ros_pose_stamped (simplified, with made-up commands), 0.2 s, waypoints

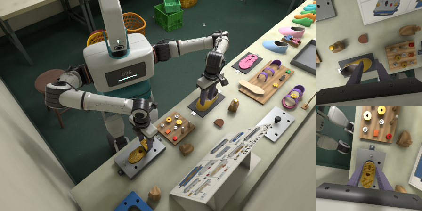R 454 -34 74, 0 0 -100, 93 36 0, 48. L 380 330 119, 0 0 -100, 23 -97 0, 44. Base. Camera 944 -150 954, -59 23 -77, 40 92 -4
right_pose: {position: {x: 0.4545, y: -0.0338, z: 0.0743}, orientation: {x: -0.566, y: -0.824, z: 0.002, w: 0.000}}
right_gripper: {position: 0.0477}
left_pose: {position: {x: 0.3798, y: 0.3303, z: 0.1193}, orientation: {x: 0.993, y: 0.116, z: 0.000, w: 0.000}}
left_gripper: {position: 0.0443}
base: {forward: 0.0000, left: 0.0000, turn_left: 0.000}

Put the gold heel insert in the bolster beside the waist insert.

right_pose: {position: {x: 0.4545, y: -0.0338, z: 0.0673}, orientation: {x: -0.566, y: -0.824, z: 0.001, w: 0.000}}
right_gripper: {position: 0.0417}
left_pose: {position: {x: 0.3795, y: 0.3304, z: 0.1195}, orientation: {x: 0.993, y: 0.116, z: 0.001, w: 0.001}}
base: {forward: -0.0001, left: 0.0000, turn_left: 0.000}
